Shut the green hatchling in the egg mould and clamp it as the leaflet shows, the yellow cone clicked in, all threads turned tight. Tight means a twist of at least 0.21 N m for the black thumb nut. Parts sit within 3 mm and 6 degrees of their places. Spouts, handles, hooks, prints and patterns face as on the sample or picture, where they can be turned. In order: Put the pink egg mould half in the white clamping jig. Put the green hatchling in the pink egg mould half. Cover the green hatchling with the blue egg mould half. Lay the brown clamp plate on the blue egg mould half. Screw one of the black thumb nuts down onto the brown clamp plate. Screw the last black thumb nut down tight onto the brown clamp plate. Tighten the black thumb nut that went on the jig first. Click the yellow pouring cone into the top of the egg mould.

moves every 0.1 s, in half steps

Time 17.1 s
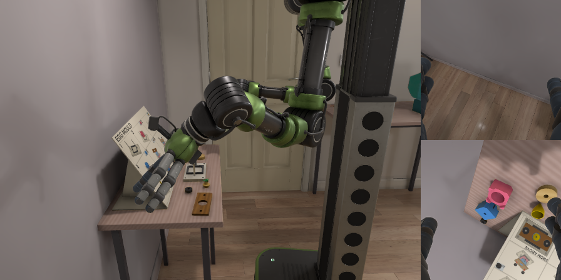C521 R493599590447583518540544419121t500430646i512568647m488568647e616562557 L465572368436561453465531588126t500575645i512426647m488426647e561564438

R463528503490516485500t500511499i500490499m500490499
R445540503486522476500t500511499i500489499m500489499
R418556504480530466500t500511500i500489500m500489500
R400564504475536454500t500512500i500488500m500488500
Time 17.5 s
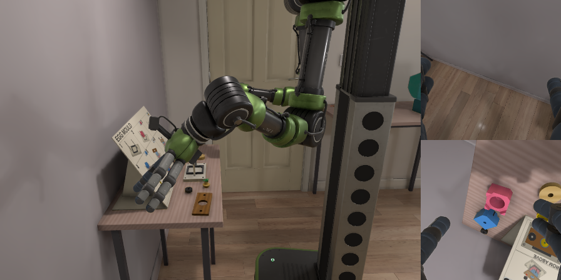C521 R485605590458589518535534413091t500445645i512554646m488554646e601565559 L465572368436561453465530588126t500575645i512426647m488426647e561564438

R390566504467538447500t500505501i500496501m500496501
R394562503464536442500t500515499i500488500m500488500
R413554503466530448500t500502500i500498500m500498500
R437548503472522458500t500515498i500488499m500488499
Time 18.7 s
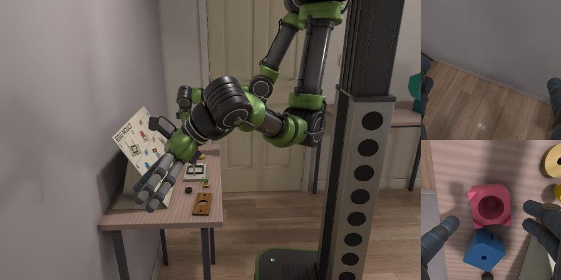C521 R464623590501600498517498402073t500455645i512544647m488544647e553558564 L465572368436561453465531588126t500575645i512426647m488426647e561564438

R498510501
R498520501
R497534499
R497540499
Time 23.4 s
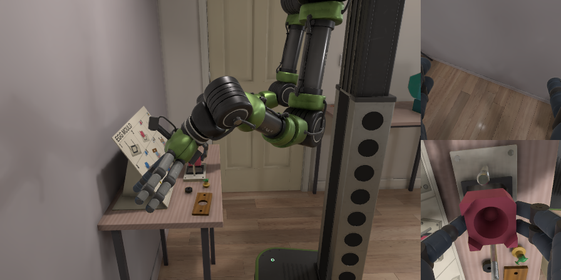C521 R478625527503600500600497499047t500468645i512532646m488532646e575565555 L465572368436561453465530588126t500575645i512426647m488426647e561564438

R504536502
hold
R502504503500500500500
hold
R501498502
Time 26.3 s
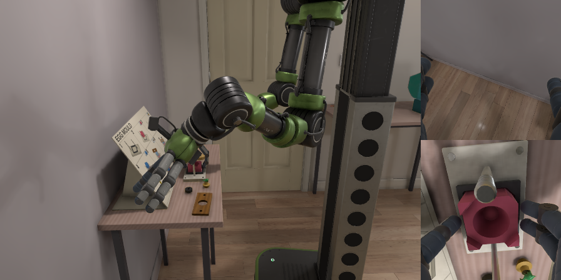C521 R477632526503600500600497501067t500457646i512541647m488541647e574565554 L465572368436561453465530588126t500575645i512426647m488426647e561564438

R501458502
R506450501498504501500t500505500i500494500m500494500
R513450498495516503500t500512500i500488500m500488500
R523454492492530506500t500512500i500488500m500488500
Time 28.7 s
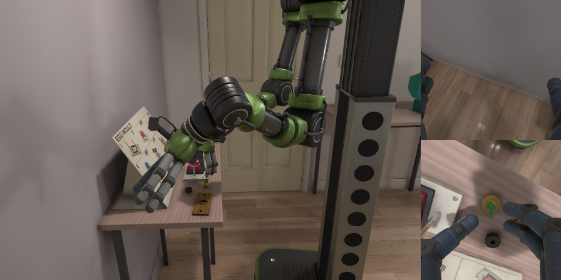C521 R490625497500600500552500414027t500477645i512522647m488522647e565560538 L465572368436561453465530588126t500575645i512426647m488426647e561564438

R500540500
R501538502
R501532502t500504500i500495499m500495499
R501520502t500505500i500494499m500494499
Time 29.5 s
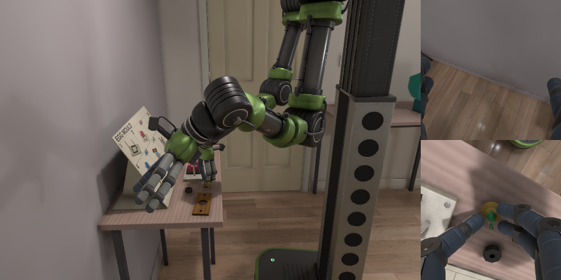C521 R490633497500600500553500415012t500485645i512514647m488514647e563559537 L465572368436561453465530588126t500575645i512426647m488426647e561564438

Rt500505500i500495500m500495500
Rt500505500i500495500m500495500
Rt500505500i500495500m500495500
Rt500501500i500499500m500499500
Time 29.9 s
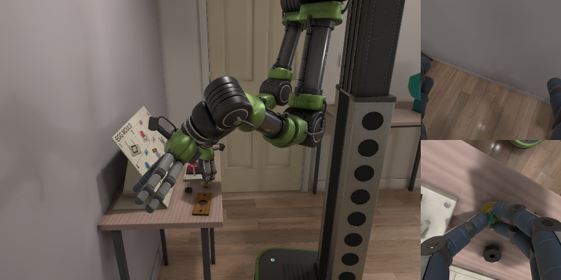C521 R490633497500600500553500415004t500489646i512510647m488509647e563559537 L465572368436561453465530588126t500575645i512426647m488426647e561564438

Rt500504498i500497498m500497498
Rt500507496i500494497m500495497
Rt500509496i500492497m500494497
hold
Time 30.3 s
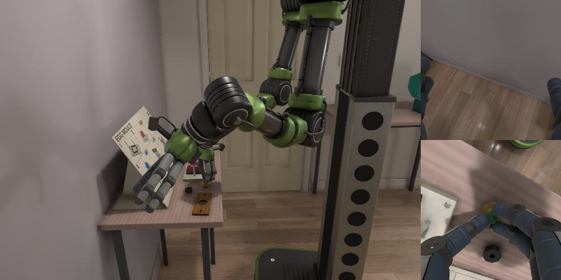C521 R490633497500600500553500415002t500490645i512510647m488508646e563559537 L465572368436561453465530588126t500575645i512426647m488426647e561564438

R503500501i500492497
hold
hold
hold
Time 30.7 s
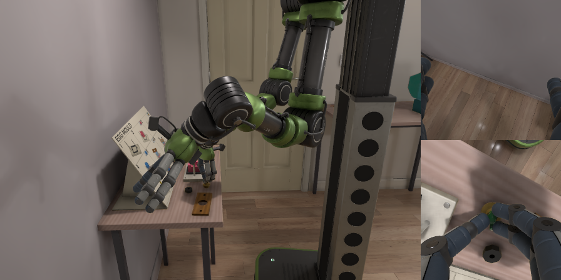C521 R490633497500600500553500415002t500490645i512510647m488508646e563559537 L465572368436561453465530588126t500575645i512426647m488426647e561564438

R502488503
R503474505500498500500
R509456511500492500500
R516440521502480499500
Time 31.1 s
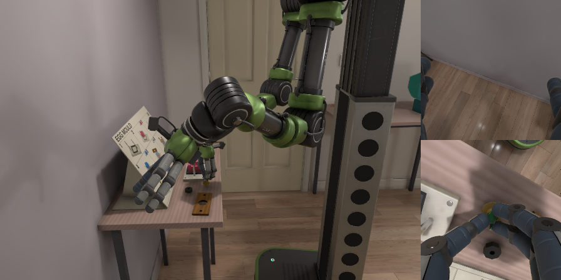C521 R490630497500600500554500416002t500490645i512510647m488508646e564560538 L465572368436561453465530588126t500575645i512426647m488426647e561564438

R526428543502460499500
R533420564502442499500
R525422584501430497500
R511430596502424499500
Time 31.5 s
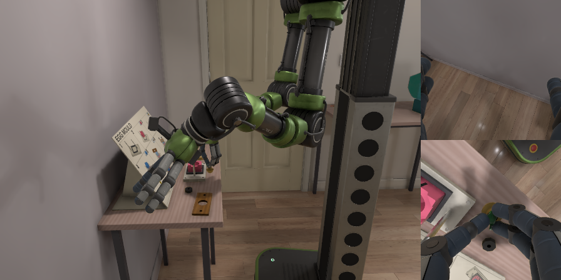C521 R494618505501600501574499433002t500490645i512510647m488508646e574564547 L465572368436561453465530588126t500575645i512426647m488426647e561564438

R485448596502422499500
R461466593501422502500
R435488584499422503500
R421506572498424504500
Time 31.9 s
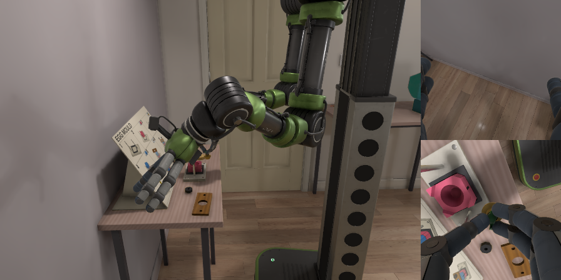C521 R489612520502600501595499470002t500490645i512510647m488508646e581565555 L465572368436561453465530588126t500575645i512426647m488426647e561564438

R421524555498434504500
R434536539498448504500
R458538523499466503500
R480536513
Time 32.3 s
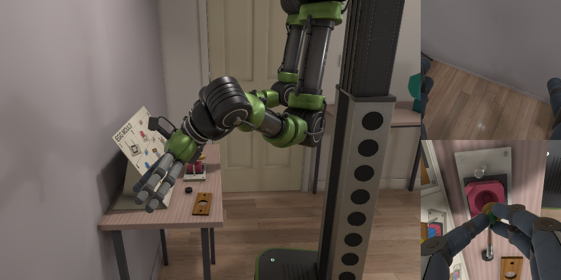C521 R478617527501600500600499502002t500490645i512510647m488508646e577565555 L465572368436561453465530588126t500575645i512426647m488426647e561564438

R494524506
hold
R503504501
hold
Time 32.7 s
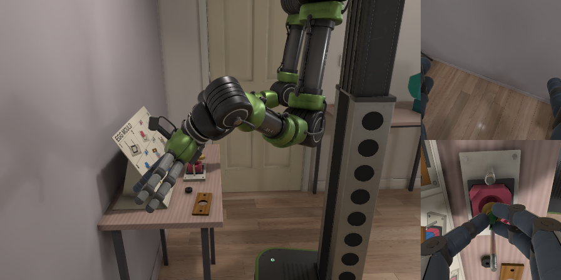C521 R477620527500600500600500505002t500490645i512510647m488508646e577565555 L465572368436561453465530588126t500575645i512426647m488426647e561564438

hold
hold
R501500502500504500500
R500502500499506498500i500491496
R500506500497508499500
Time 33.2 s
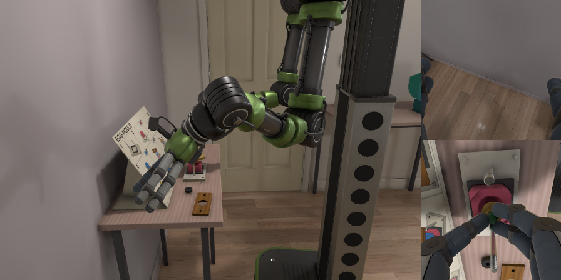C521 R477620527500600501600500503002t500490645i512510647m488508646e577565555 L465572368436561453465530588126t500575645i512426647m488426647e561564438

R500510500498508501500
R501516502
R501520502
R501522502500502500500
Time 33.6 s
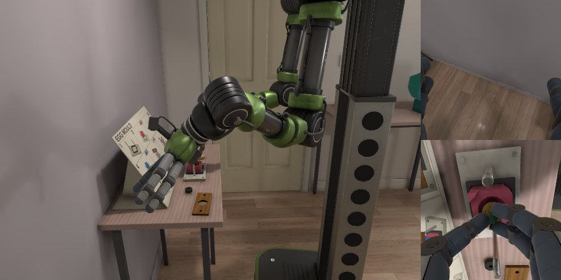C521 R477623527500600500600500500002t500490645i512509646m488508646e576565555 L465572368436561453465530588126t500575645i512426647m488426647e561564438

R503522501
R503520501
R503520501
hold
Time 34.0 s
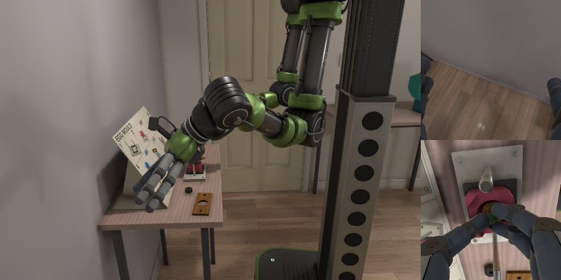C521 R477626527500600500600500499002t500490645i512509646m488508646e576565555 L465572368436561453465530588126t500575645i512426647m488426647e561564438

R501506502
hold
hold
Rt500506497i500494497m500497499
R501500502500498500500t500502499i500498499m500499500
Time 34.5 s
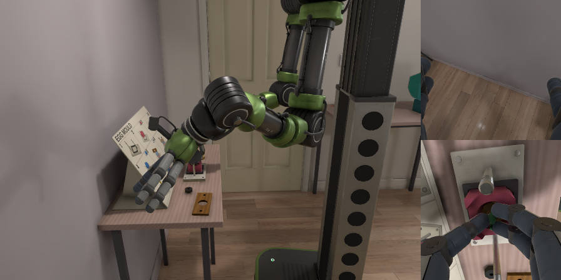C521 R477627527500600500600500499002t500490645i512509646m488508646e576565555 L465572368436561453465530588126t500575645i512426647m488426647e561564438

Rt500499500i500501500m500501500
R501500502500500500500t500498500i500502500m500502500
Rt500497500i500503500m500504500
Rt500496500i500504500m500505500
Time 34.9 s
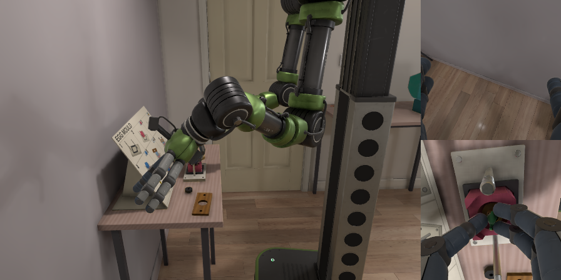C521 R477627527500600500600500500007t500488645i512512646m488510646e576565555 L465572368436561453465530588126t500575645i512426647m488426647e561564438

Rt500494500i500506500m500507500
Rt500495500
Rm500504500
hold
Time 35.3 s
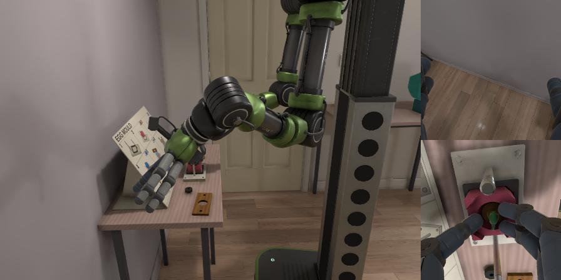C521 R477627527500600500600500499019t500482645i512517647m488517646e576565555 L465572368436561453465530588126t500575645i512426647m488426647e561564438

R504498502
R506498501504502499500
R506498501507504500500
R506498498510504501500
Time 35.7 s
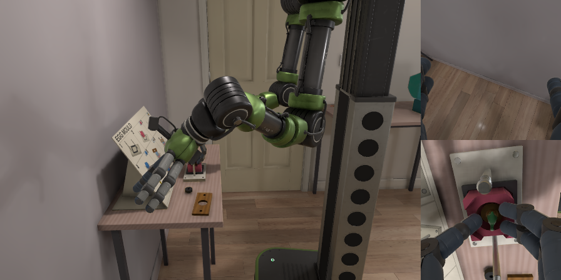C521 R477627527501600502600499498019t500481645i512518647m488517646e576565555 L465572368436561453465530588126t500575645i512426647m488426647e561564438

R506498498508504502500t500504500i500495500m500496500
R504498499
Rt500504500i500495500
Rt500504500i500495500m500496500
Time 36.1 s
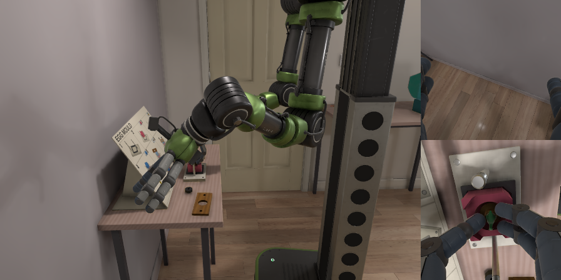C521 R477627527500600505600500497011t500486645i512513647m488514646e576565554 L465572368436561453465530588126t500575645i512426647m488426647e561564438

Rt500504500i500495500m500496500
R501500502500498500500t500504500i500495500m500496500
R501498502500496500500t500505500i500495500m500496500
R503498501500494500500t500499500i500500499m500496500
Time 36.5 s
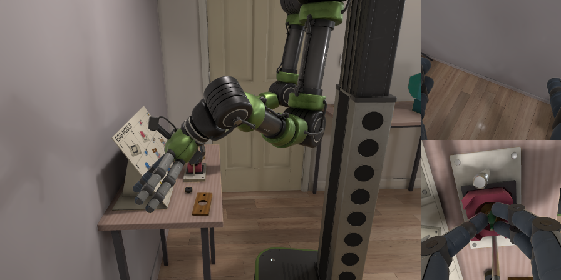C521 R477627527500600506600500498004t500489646i512510648m488510646e576565554 L465572368436561453465530588126t500575645i512426647m488426647e561564438

Rt500491500i500510499m500508500
R504500502t500490499i500511499m500511500
Rt500493499i500508499m500509500
Rt500499500i500502500m500503500
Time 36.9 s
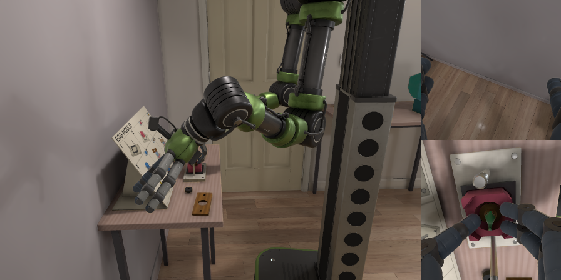C521 R477627527500600506600500500021t500480645i512519646m488518646e576565554 L465572368436561453465530588126t500575645i512426647m488426647e561564438

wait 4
R501498502500502500500
R501498502500504500500
R501498502500506500500
R501498502500508500500t500504500i500497500m500496500
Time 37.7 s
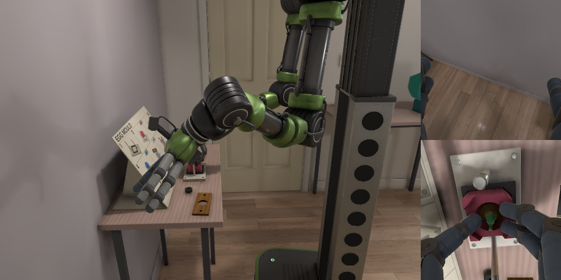C521 R477627527500600506600500498021t500481646i512518646m488518646e576565554 L465572368436561453465530588126t500575645i512426647m488426647e561564438

Rt500505500i500496500m500495500
Rt500505500i500496500
R503500501t500505500i500496500m500495500
Rt500505500i500496500m500495500
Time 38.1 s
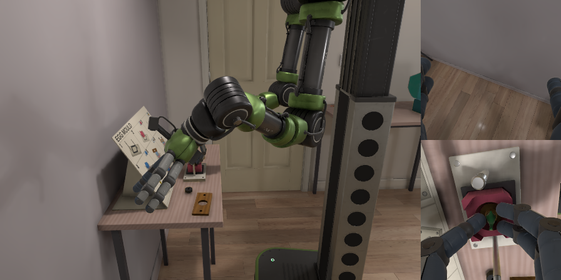C521 R477627527500600506600500495010t500486646i512514646m488513647e575565554 L465572368436561453465530588126t500575645i512426647m488426647e561564438

R503500501500498500500t500505500i500496500m500495500
R501498502500494500500t500505500i500496500m500495500
R501498502498490501500t500501500i500500501m500495500
R501498502498486501500t500503498i500498499m500498499
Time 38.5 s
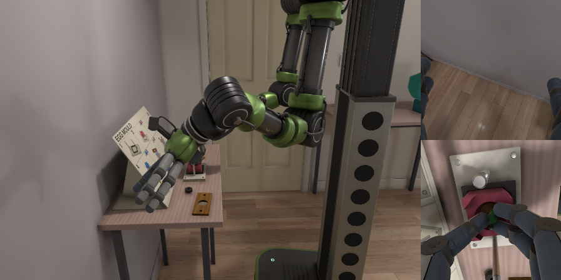C521 R477627527500600506600500498004t500489646i512512647m488509647e575565554 L465572368436561453465530588126t500575645i512426647m488426647e561564438

R503500501500486500500m500499499
R503500501500488500500t500503499i500498499m500500499
Rt500501500i500500501m500499500
Rt500499501i500501501m500500501
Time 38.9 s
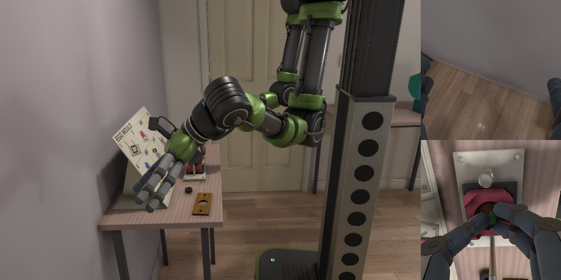C521 R477627527500600505600500505004t500489646i512512647m488510647e576565555 L465572368436561453465530588126t500575645i512426647m488426647e561564438

Rt500497500i500503500m500501500
Rt500496500i500504500m500503500
R502498503t500495500i500505500m500505500
Rt500493500i500506500m500509500
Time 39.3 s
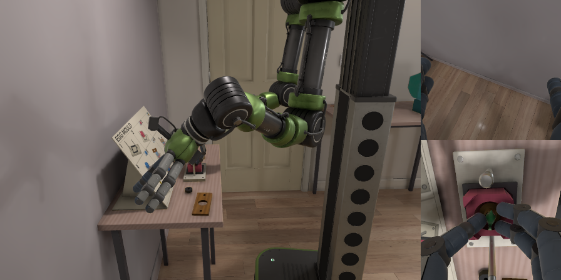C521 R477627527500600505600500505012t500485646i512516647m488512647e576565555 L465572368436561453465530588126t500575645i512426647m488426647e561564438

Ri500503499m500507499
Rt500497499i500501499
hold
hold
Rt500505500i500495500m500496500
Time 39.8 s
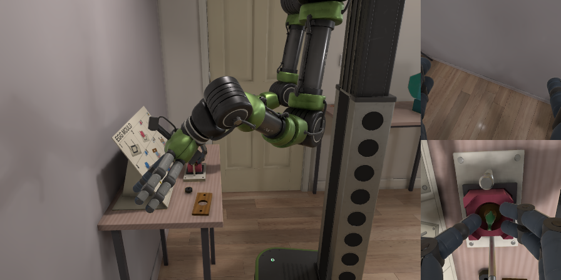C521 R477627527500600505600500505021t500480645i512518646m488519646e576565555 L465572368436561453465530588126t500575645i512426647m488426647e561564438

hold
Rt500505500i500495500m500496500
Rt500505500i500495500m500496500
Rt500505500i500495500m500496500
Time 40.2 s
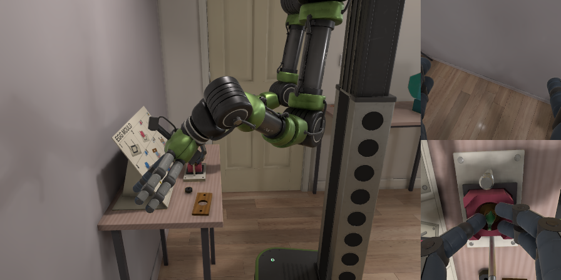C521 R477627527500600505600500505010t500486645i512513647m488514646e576565555 L465572368436561453465530588126t500575645i512426647m488426647e561564438

Rt500505500i500495500m500496500
Rt500503500i500495500m500496500
Rt500499500i500500499m500496501
R503500501i500500499m500496500
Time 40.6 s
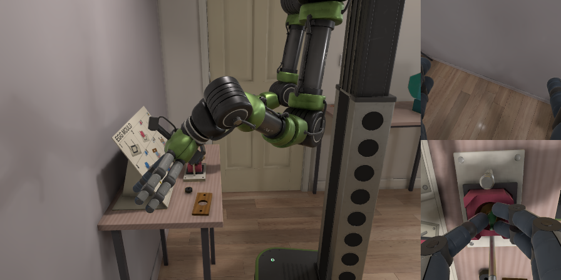C521 R477627527500600505600500505005t500489646i512510647m488510647e576565555 L465572368436561453465530588126t500575645i512426647m488426647e561564438

Rm500495500
Rt500505498i500497499m500499499
Rt500508497i500495498m500498498
Rt500506498i500496499m500499499
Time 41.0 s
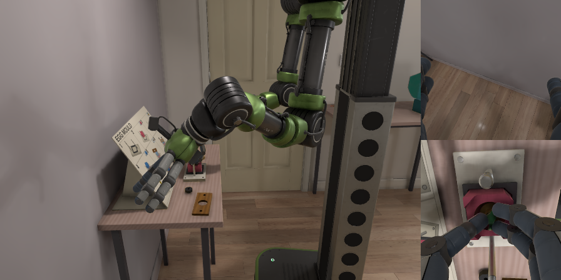C521 R477627527500600505600500505003t500489645i512510646m488508647e576565555 L465572368436561453465530588126t500575645i512426647m488426647e561564438

Ri500496499m500498499
Rt500504499m500497499
hold
hold
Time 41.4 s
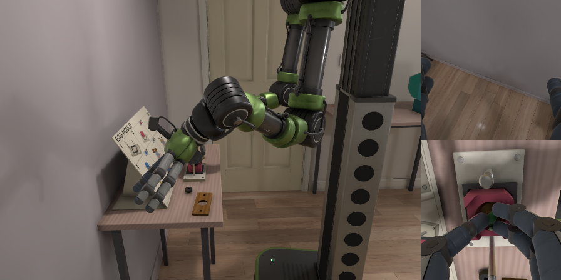C521 R477627527500600505600500505003t500489646i512510647m488509647e576565555 L465572368436561453465530588126t500575645i512426647m488426647e561564438

R501498502
R499500503500498500500t500503499i500497499m500498499
Rt500501500i500499500m500499500
Rt500499500i500501500m500501500
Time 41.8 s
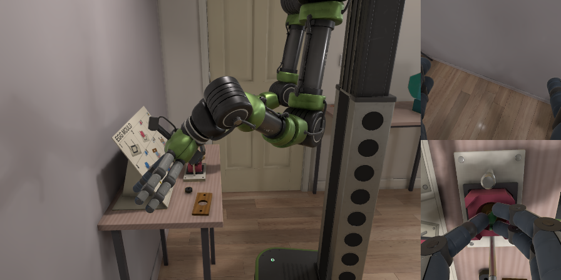C521 R477627527500600505600500506003t500489646i512510647m488509647e576565555 L465572368436561453465530588126t500575645i512426647m488426647e561564438

Rt500498500i500502500m500502500
Rt500497500i500503500m500504500
Rt500495500i500505500m500505500
Rt500493500i500506500m500508500
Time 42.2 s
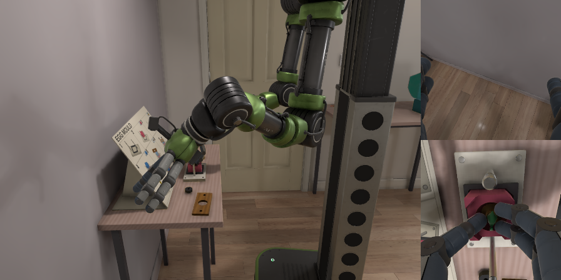C521 R477627527500600505600500506010t500486646i512514647m488512647e576565555 L465572368436561453465530588126t500575645i512426647m488426647e561564438

Rm500506500
Rt500497500
hold
hold
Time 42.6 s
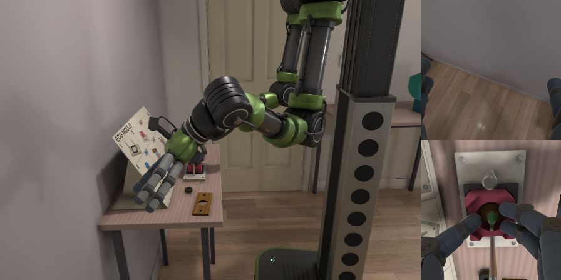C521 R477627527500600505600500506020t500481646i512518647m488518647e576565555 L465572368436561453465530588126t500575645i512426647m488426647e561564438

R501486502
R501472502t500497500i500503500m500504500
R502452503t500488500i500512500m500512500
R502436506498502504500t500481500i500520500m500520500
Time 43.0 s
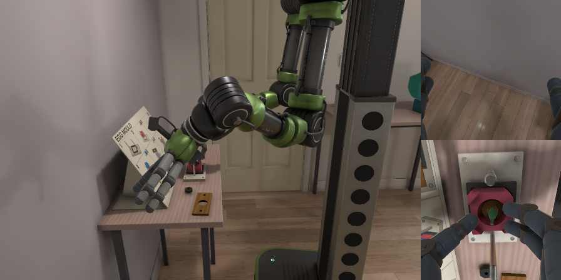C521 R477623527500600505600500506034t500474646i512525647m488525647e576565555 L465572368436561453465530588126t500575645i512426647m488426647e561564438

R501416516497504509500t500477500i500523500m500523500
R498402530492508517500
R495402554488512529500t500491499i500509499
R490414579484518542500
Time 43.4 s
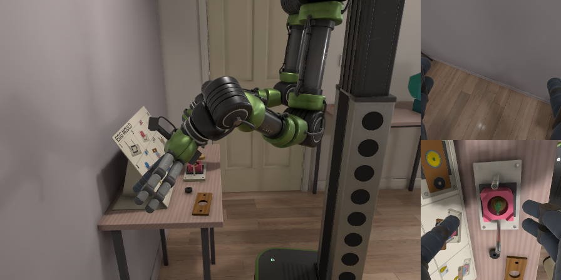C521 R476608532489599501599511501073t500454646i512544647m488544647e580565557 L465572368436561453465530588126t500575645i512426647m488426647e561564438

R479436605484526552500
R469458626484534556500
R456482640487538549500
R445502645492538539500
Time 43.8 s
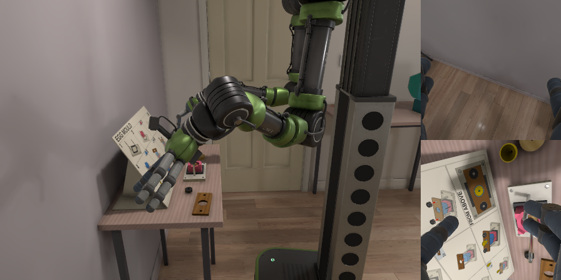C521 R469601552462592497591537482074t500454645i512545646m488545647e592566560 L465572368436561453465530588126t500575645i512426647m488426647e561564438

R434520642497536521500
R423534637501534504500
R414544631499530484500
R407552624497526466500
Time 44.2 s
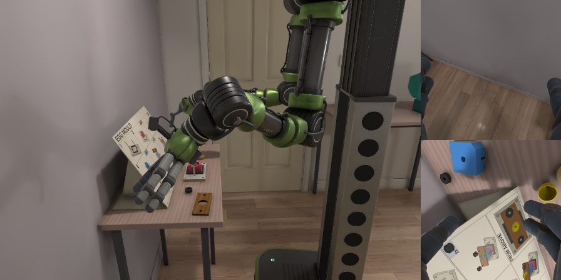C521 R457607573461592503586538465074t500454645i512545646m488545647e583566560 L465572368436561453465530588126t500575645i512426647m488426647e561564438

R405558614494522451500
R408562600492520441500
R421560579490516442500
R439554557491512451500
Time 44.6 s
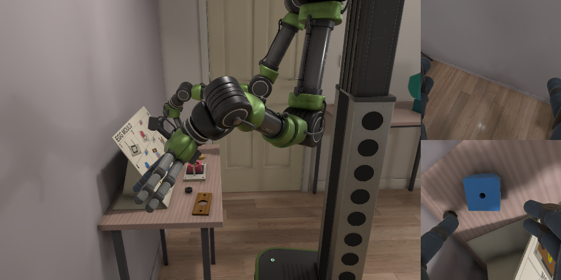C521 R442617589490600501589509455074t500454645i512545646m488545647e552558565 L465572368436561453465531588126t500575645i512426647m488426647e561564438

R466546535495508467500
R487538516498504482500
R499524506
R503512501
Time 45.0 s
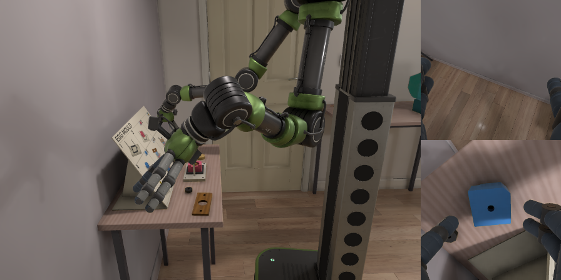C521 R440623591502600499588498453074t500454645i512545646m488545647e538550569 L465572368436561453465530588126t500575645i512426647m488426647e561564438

hold
hold
hold
hold
